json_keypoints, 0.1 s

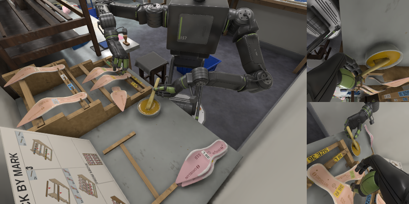R 366 -334 934, 37 -22 -90, 42 90 -5, 34, tips 15 22 124, 21 71 125, 4 71 125, -10 40 66, -22 39 60. L 392 -133 863, 11 -99 -6, 28 -3 96, 4, tips 14 -38 124, 21 -55 122, 4 -59 125, -12 -55 120, -28 -65 110. Base. Camera 924 -16 1387, -65 -16 -75, -23 97 -1
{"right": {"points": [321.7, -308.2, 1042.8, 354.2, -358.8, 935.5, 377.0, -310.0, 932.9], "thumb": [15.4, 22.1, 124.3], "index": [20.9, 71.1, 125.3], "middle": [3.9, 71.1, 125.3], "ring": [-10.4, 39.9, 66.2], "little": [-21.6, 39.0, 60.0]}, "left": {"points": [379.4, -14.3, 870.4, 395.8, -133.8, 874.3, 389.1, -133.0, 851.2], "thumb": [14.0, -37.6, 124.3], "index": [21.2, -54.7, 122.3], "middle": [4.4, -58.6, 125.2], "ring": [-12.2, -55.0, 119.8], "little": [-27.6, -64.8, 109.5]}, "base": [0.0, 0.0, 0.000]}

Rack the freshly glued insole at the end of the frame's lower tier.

{"right": {"points": [321.7, -308.2, 1042.8, 354.2, -358.8, 935.5, 377.0, -310.1, 932.9], "thumb": [15.5, 22.8, 123.8], "index": [20.9, 71.3, 125.3], "middle": [3.9, 71.0, 124.9], "ring": [-10.5, 40.0, 66.1], "little": [-21.0, 39.0, 60.4]}, "left": {"points": [379.4, -14.4, 870.5, 395.2, -133.7, 872.3, 389.6, -133.1, 853.1], "thumb": [15.7, -51.7, 119.4], "index": [20.6, -47.4, 119.3], "middle": [4.4, -58.5, 125.1], "ring": [-11.4, -52.5, 119.0], "little": [-27.7, -64.8, 109.5]}}
